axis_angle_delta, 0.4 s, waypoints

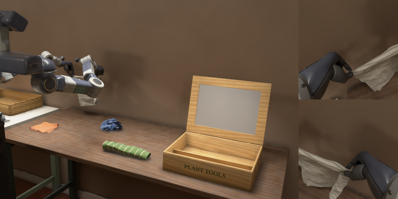R 739 -24 1127, 36 26 -90, 93 1 37, 0, tips 14 38 125, 16 53 126, 6 45 63, -10 43 56, -22 42 51. L 737 190 1128, 36 -22 -90, -93 -1 -37, 0, tips 15 -36 124, 17 -51 125, 6 -45 63, -10 -43 56, -22 -42 51. Base. Camera -999 -1355 1538, 86 45 -25, 47 -88 2

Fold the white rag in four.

right position: -0.7 -0.1 -0.2; rotation: 0.36 0.93 0.03 0.3; thumb: 0.3 2.2 -0.8; index: 0.4 -2.0 -0.8; middle: 0.0 0.0 0.1; ring: 0.0 0.0 0.0; little: 0.0 0.0 0.0
left position: -0.7 -0.1 -0.1; rotation: 0.29 0.95 -0.09 0.3; thumb: 0.1 -1.7 -0.6; index: 0.4 1.9 -0.9; middle: 0.0 0.0 0.0; ring: 0.0 0.0 0.0; little: 0.0 0.0 0.0
